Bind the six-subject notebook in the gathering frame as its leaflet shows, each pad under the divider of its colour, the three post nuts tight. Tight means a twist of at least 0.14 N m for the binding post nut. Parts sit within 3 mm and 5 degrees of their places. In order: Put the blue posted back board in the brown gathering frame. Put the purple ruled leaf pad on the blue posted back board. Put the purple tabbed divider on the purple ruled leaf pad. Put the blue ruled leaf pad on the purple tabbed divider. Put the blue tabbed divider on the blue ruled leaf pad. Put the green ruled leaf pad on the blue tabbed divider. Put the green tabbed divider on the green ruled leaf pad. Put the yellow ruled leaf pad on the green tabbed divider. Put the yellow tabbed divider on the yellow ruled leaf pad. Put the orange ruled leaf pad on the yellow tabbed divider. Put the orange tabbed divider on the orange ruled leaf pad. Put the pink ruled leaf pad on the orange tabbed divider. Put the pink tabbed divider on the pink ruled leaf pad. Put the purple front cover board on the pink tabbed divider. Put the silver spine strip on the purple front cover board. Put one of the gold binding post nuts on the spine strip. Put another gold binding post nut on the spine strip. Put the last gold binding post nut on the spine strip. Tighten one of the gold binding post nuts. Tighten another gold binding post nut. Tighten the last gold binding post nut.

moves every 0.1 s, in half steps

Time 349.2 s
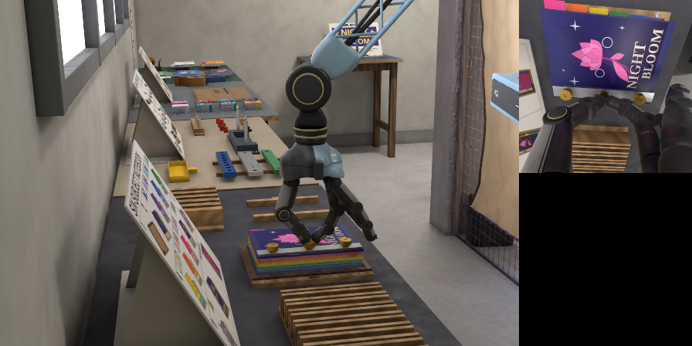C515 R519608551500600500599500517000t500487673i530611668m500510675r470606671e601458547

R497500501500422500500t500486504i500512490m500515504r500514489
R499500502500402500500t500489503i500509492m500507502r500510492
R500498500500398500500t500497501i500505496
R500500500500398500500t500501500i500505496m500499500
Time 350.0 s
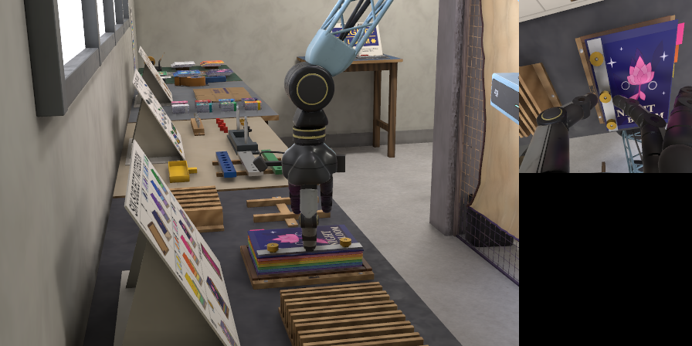C515 R519608552500600500500500600025t500474676i530622659m500523678r470625657e590449564

R500500500499390502500
R502498501498390499500
R502500501498388499500
R499500502498386499500
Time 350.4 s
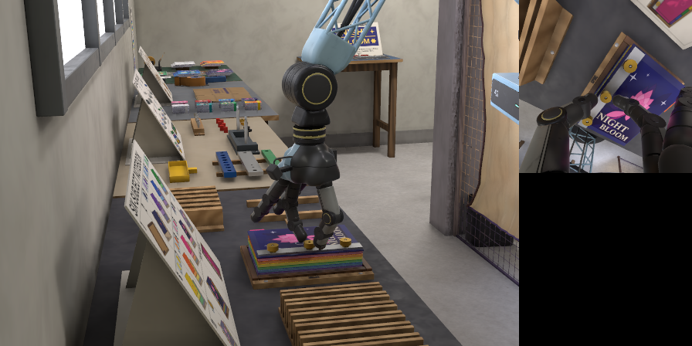C515 R518608552500600500428500570025t500474676i530623659m500523678r470625657e584447575

R500500500500384500500
R500500500500384500500
R500500500500384500500
R499500502498384499500
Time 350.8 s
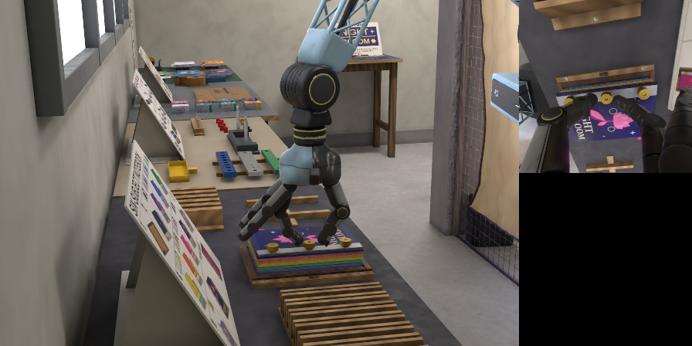C515 R518608551500600500400500493025t500474676i530623658m500523678r470625657e578446585

R499500502498384499500
R502500501498384499500
R502500501500384500500
R500500500500386500500
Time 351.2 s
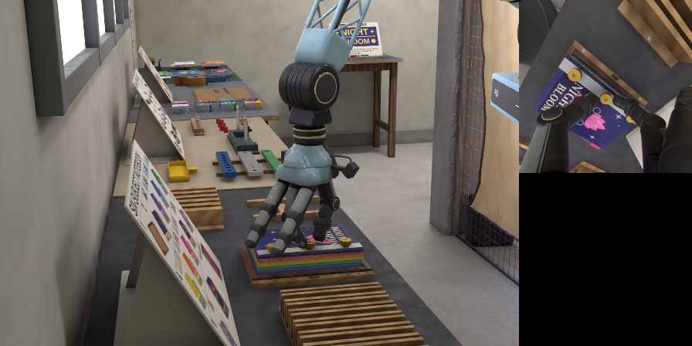C515 R519608552500600500439500421025t500474676i530623658m500523678r470625657e571447596

R500502500498388499500
R499502502498390499500
R499500502498392499500
R500498500499392502500
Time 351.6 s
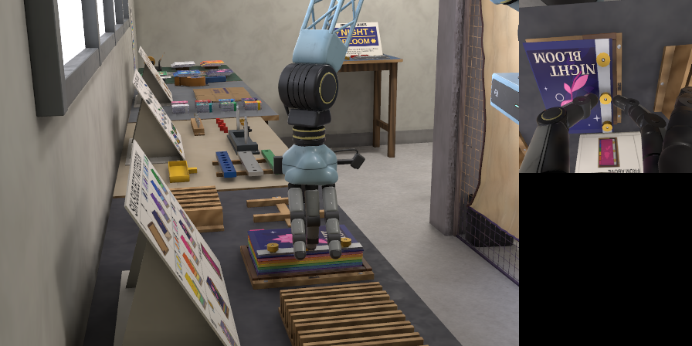C515 R518609552500600500514500401025t500474676i530623658m500523678r470625657e565450607

R500500500499394502500
R500502500500396500500
R500502500500396500500
R500504500498398499500
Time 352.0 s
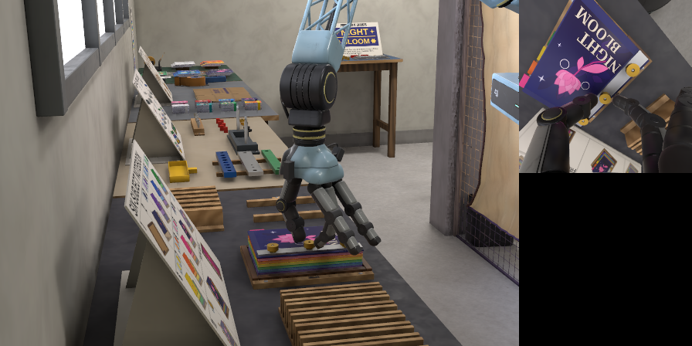C515 R518609552500600500579500438025t500474676i530623658m500523678r470625657e560454617

R500504500498400499500
R499504502500402500500
R500504500499404502500
R502502501499434502500
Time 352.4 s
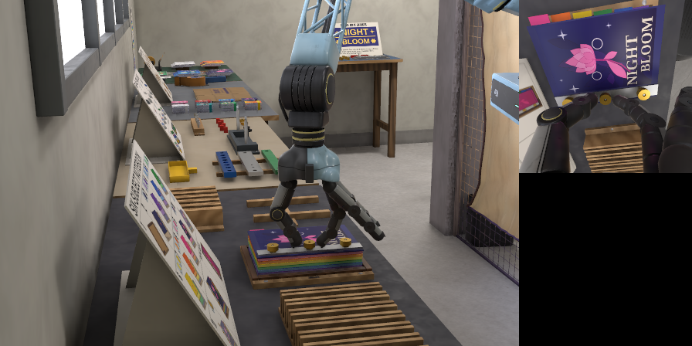C515 R518610552500600500600500505025t500474676i530623658m500523678r470625657e555460626

R500502500500472500500
R500500500500496500500
hold
Rt500502500i500502498m500498500
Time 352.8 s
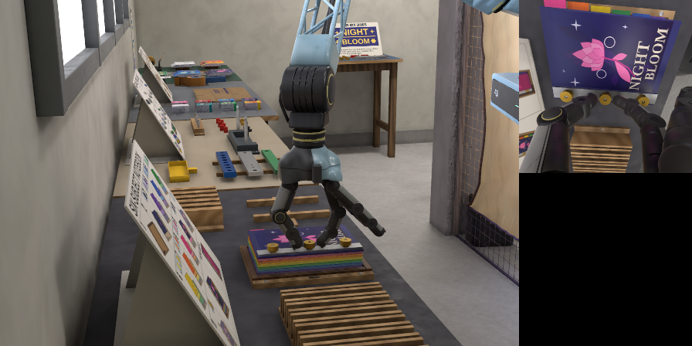C515 R518610552500600500599500517025t500474676i530623658m500523678r470625657e555461627

Rt500506500m500495500
Rm500494500
Rt500506500i500502498m500494500
Rt500503499m500497499
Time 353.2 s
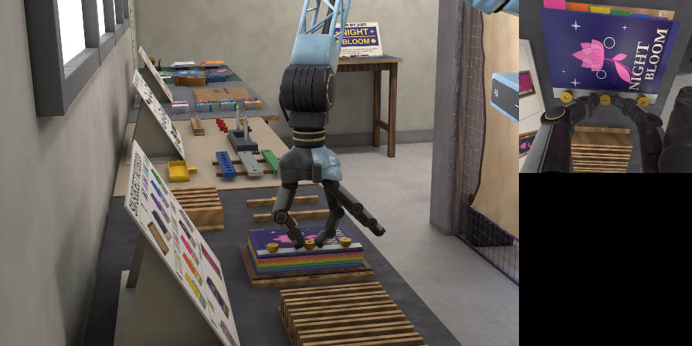C515 R518610552500600500599500517017t500478677i530622659m500519679r470625657e555461627

Rt500511495i500499500m500484493r500497503
Rt500518492i500497503m500473487r500493506
Rt500522490i500494505m500467483r500493506
Ri500493505m500468484r500492506
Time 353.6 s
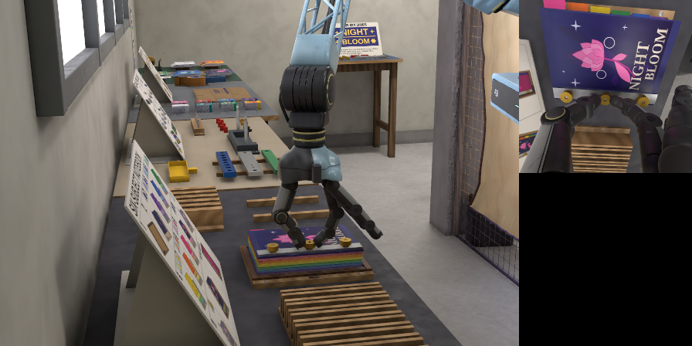C515 R518610552500600500599500517013t500480675i530617664m500517678r470618662e555461627

Ri500492506r500492506
R503500499i500494504r500492506
Ri500494504r500492505
Rt500511496m500478489r500492505
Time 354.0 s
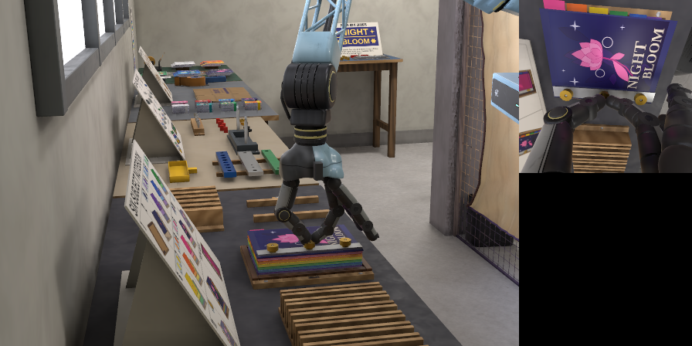C515 R519609552500600500599500517000t500488672i530608670m500510675r470608670e555460627

Rt500512495i500495503m500477488r500494504
Rt500513494m500476487r500493504
R499508502
R499506502i500497502r500497501
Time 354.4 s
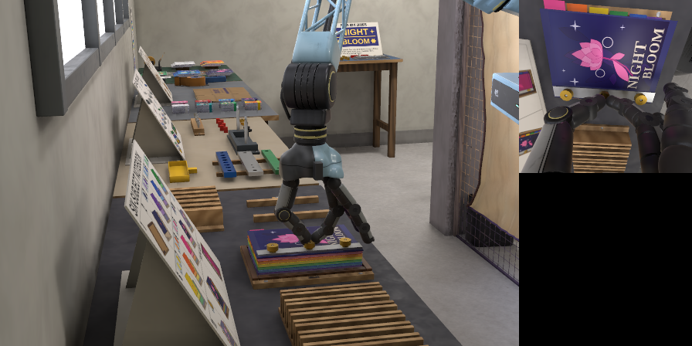C515 R519608552500600500599500517000t500488673i530604672m500511675r470601674e555460627

R499504502500502500500i500497502r500497501
R499502502500512500500r500497501
R498502499501524498500i500499500r500496502
R498504499501544498500i500501499r500496502
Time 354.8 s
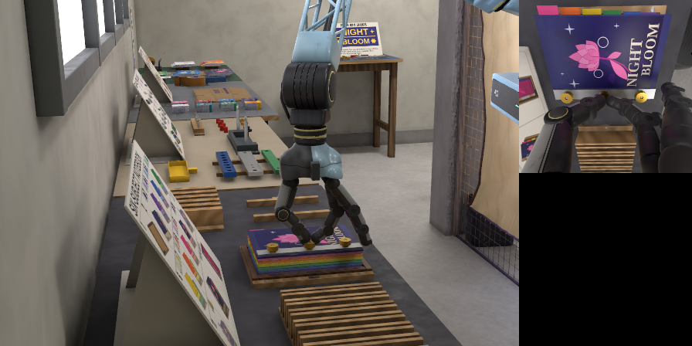C515 R519608552500600500600500505000t500488673i530601674m500511675r470597675e556459626

R500504500500562500500i500500499
R500506500500580500500i500498501m500475487
R500506500501592498500i500496502
R500508500501600498500i500495502
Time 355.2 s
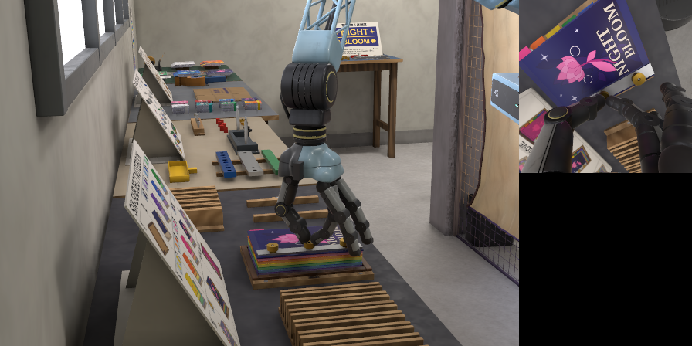C515 R519608551500600500586500450000t500488673i530599674m500510675r470595676e559455620

R500508500501602498500
R500508500500604500500
R499508502500606500500i500498501
R501508503501610498500
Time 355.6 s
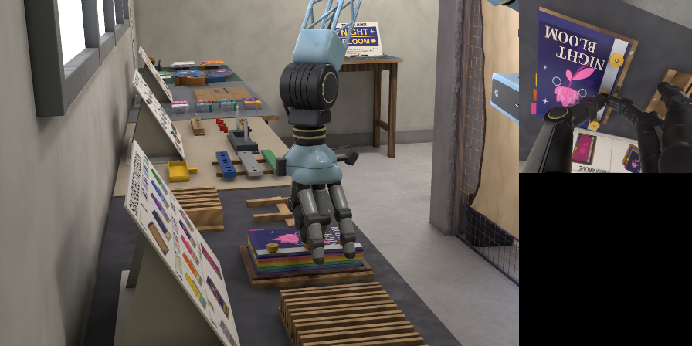C515 R518608551499600500530500404000t500488673i530596676m500510676r470595676e564451610

R501508503501612498500
R501508503501612498500
R503508502500614500500
R503508502500614500500
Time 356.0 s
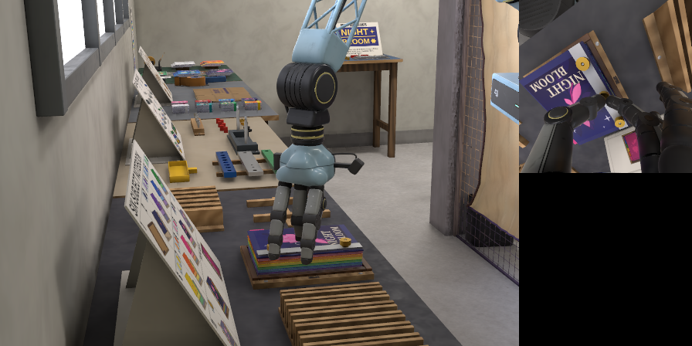C515 R518608551500600499452499412000t500488673i530595676m500510676r470595676e569448599

R503510502500614500500
R503510502501616498500
R503510502501618498500
R504510501501620498500
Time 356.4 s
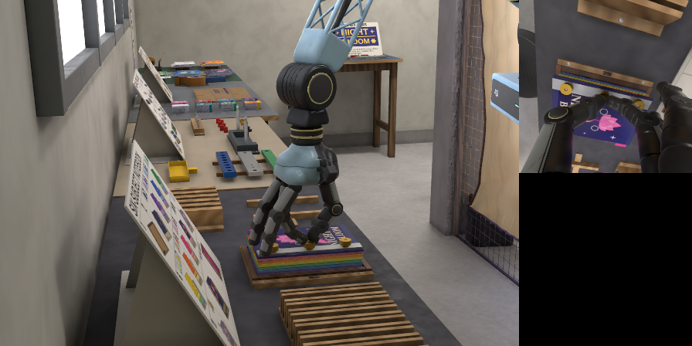C515 R517608552500600499403500476000t500488673i530595676m500510675r470595676e575446589

R504510501500620500500
R504510501500620500500
R504510501501620498500
R506510499501618498500
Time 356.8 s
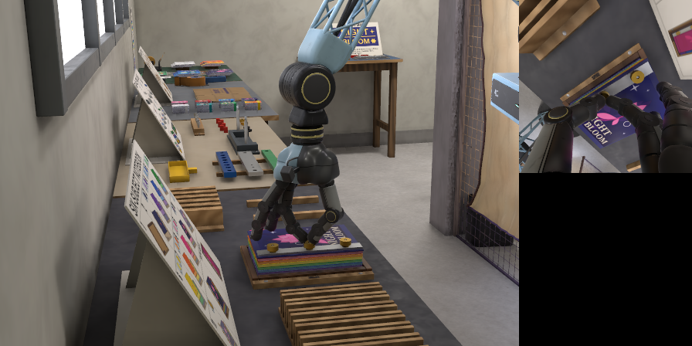C515 R518608552500600499412500548000t500488673i530595676m500510675r470595676e581446579

R506510499503616499500
R506510499503614499500
R504510498501614498500
R504510498500608500500
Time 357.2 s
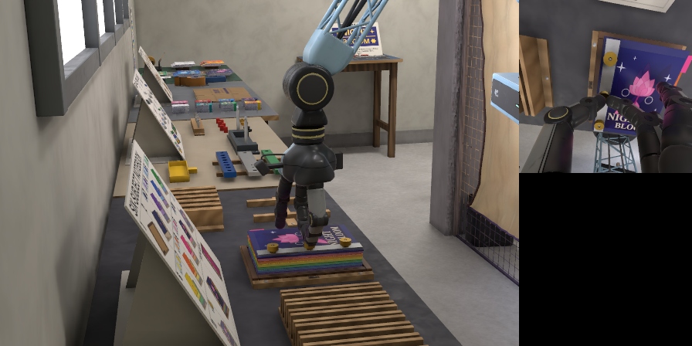C515 R518608552500600499485501599000t500488673i530595676m500510675r470595676e588448568

R504510498502598501500
R504510498503572499500
R501510498501536498500
R501510498
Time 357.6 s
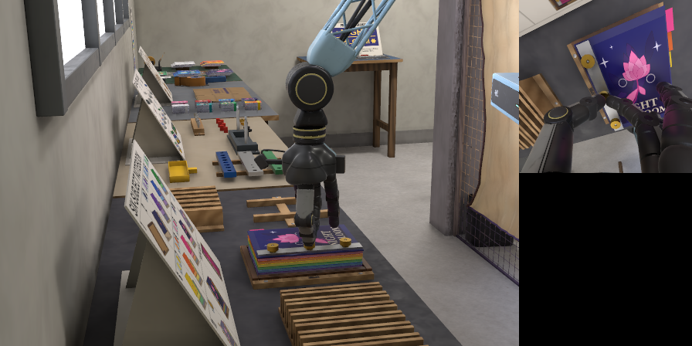C515 R519608552500600500526500597000t500488673i530595676m500510675r470595676e592451561

R501510498500502500500
hold
hold
R500510500500510500500
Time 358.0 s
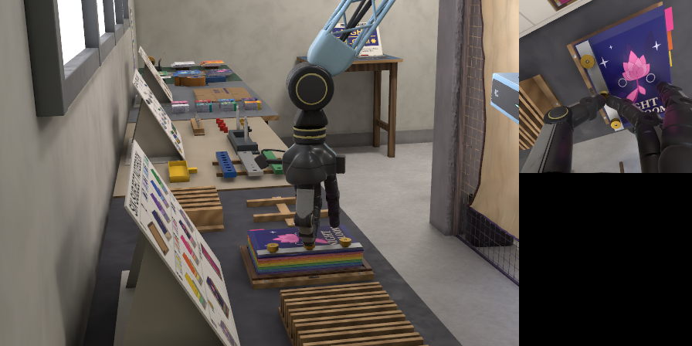C515 R519608552500600499527501596000t500488673i530595676m500510675r470595676e592451561

R502510501500522500500
R502510501501528498500
R500510500501528498500
R501510498501528498500
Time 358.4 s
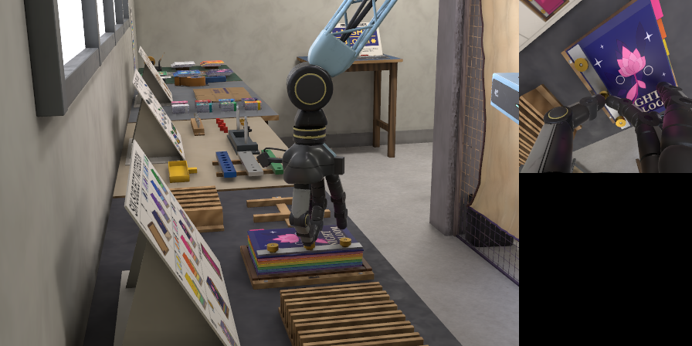C515 R519608552500600499542501591000t500488673i530595676m500510675r470595676e593451559

R502510501500530500500
R502510501500530500500
R500510500502528501500
R500510500503518499500
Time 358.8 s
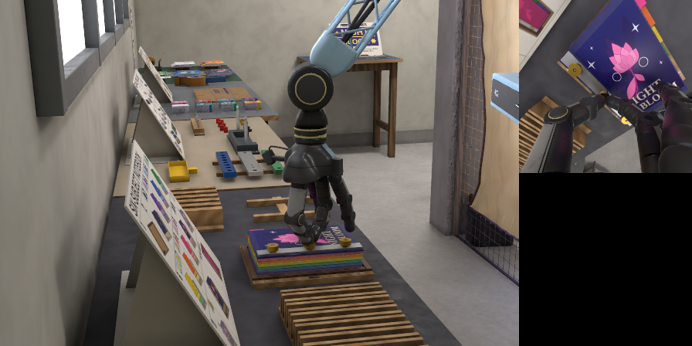C515 R519608552499600499561501579000t500488673i530595676m500510675r470595676e595452556

hold
hold
R502510501500512500500
R502510501500522500500
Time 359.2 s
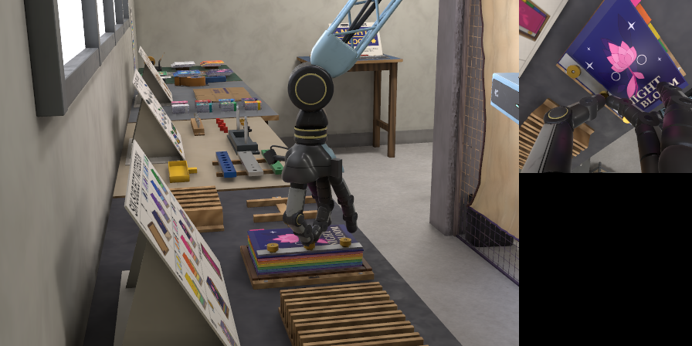C515 R519608552499600499566501575000t500488673i530595676m500510675r470595676e596453555

R502510501501528498500
R502510501501530498500
R502510501501530498500
R501510503500530500500
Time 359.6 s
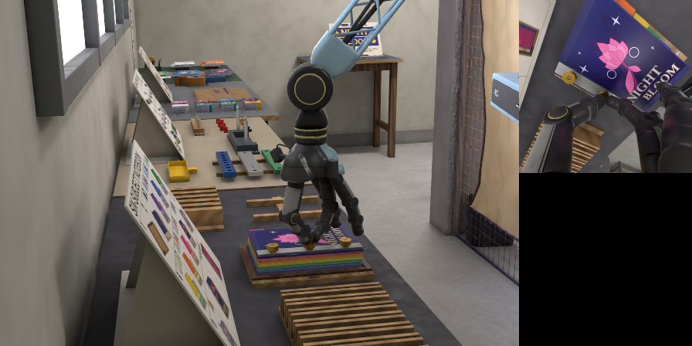C515 R519608552500600499579501561000t500488673i530595676m500510675r470595676e597454553

R501510503501528498500
R501510503501528498500
R501510503501518498500
hold
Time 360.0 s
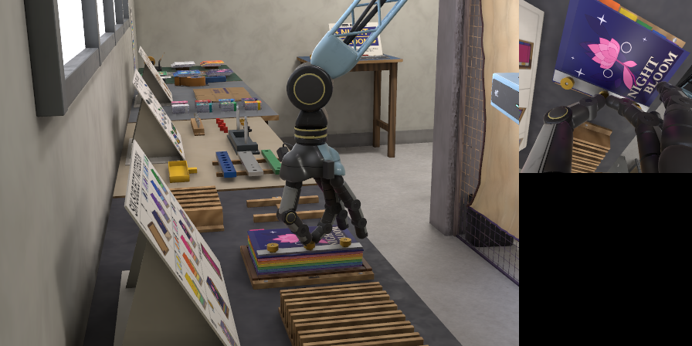C515 R519608552500600499587501549000t500488673i530595676m500510675r470595676e598455551

hold
R502512501501514498500
R502512501501526498500
R502512501501532498500
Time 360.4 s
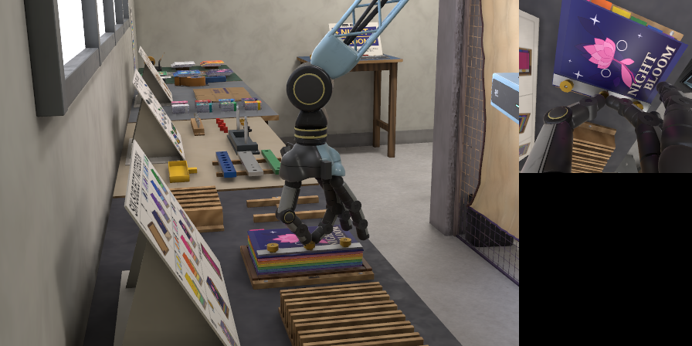C515 R519608552500600499592501539000t500488673i530595676m500510675r470595676e599456550

R502512501501534498500
R501512503501534498500
R501512503501532498500
R501512503501520498500
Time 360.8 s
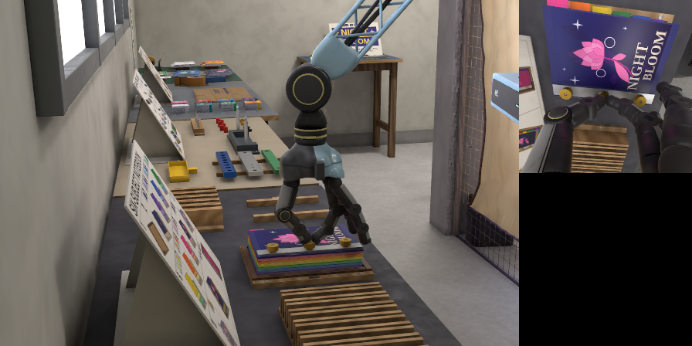C515 R519608551500600499598500519000t500488673i530595676m500510675r470595676e601458548

hold
hold
R499510502t500513494m500476487
R498508503t500505497i500508496m500487493r500507496
R498502503t500488502i500519490m500508500r500517491
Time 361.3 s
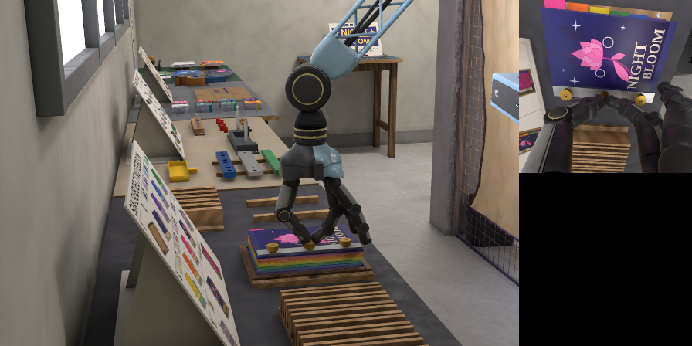C515 R519608551500600499598500518000t500488673i530596676m500510675r470596676e601458547

R498492503t500477503i500522486m500523502r500521487
R499468502i500520486m500526503r500519488
R500442500500502500500t500481502i500511491m500519502r500513490
R504416501t500491501i500510492m500507501r500510492
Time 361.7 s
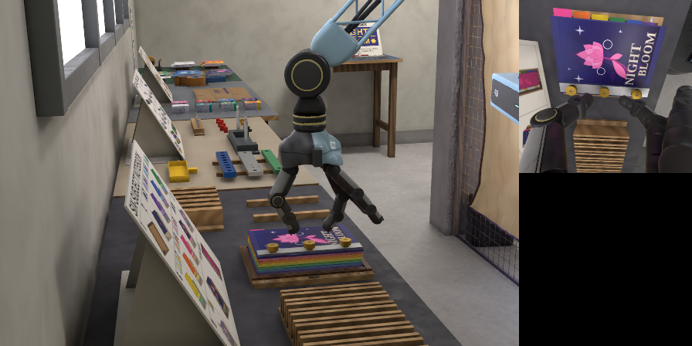C515 R519600552500600499599500517045t500465676i530621660m500534678r470621660e603454548

R511406502t500496500
R527410504
R544424506
R552444509
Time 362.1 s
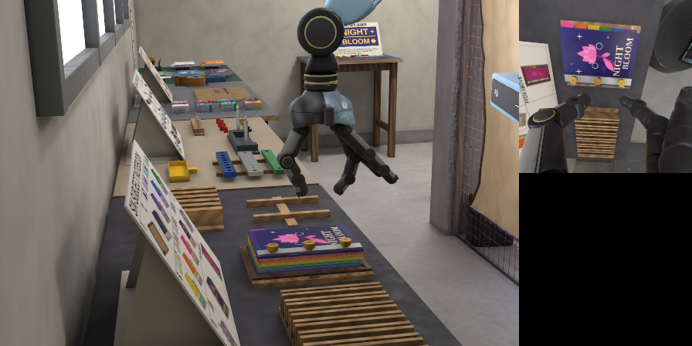C515 R525583553500600499599500517048t500463676i530623659m500534678r470625657e613442553

R550460508e558470500
R542472506e553488485
R534480504e541494486
R518488502
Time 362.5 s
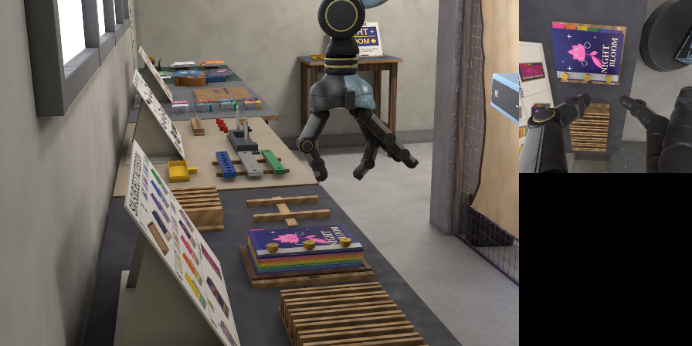C515 R533577554500600499599500517048t500463676i530623659m500534678r470625657e624437552

hold
hold
hold
hold
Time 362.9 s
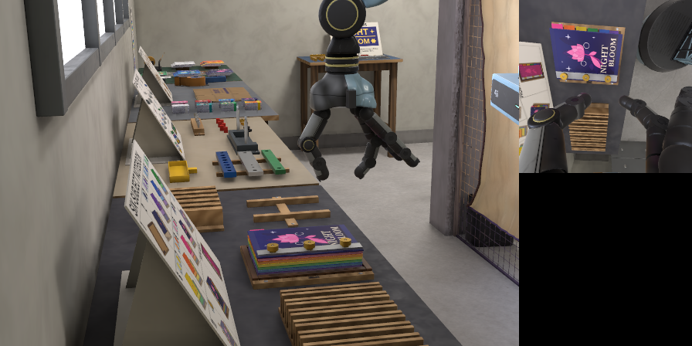C515 R534577554500600500599500517048t500463676i530623659m500534678r470625657e624437552

hold
hold
hold
hold
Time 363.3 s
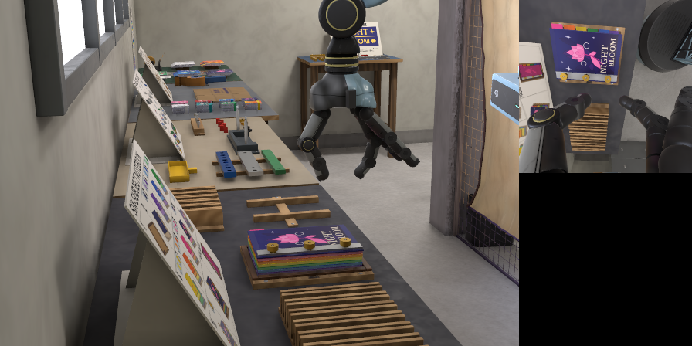C515 R534577554500600500599500517048t500463676i530623659m500534678r470625657e624437552

hold
hold
hold
hold
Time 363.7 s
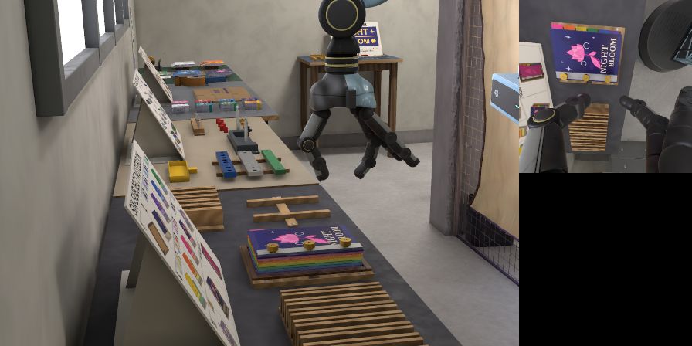C515 R533577554500600500599500517048t500463676i530623659m500534678r470625657e624437552

done
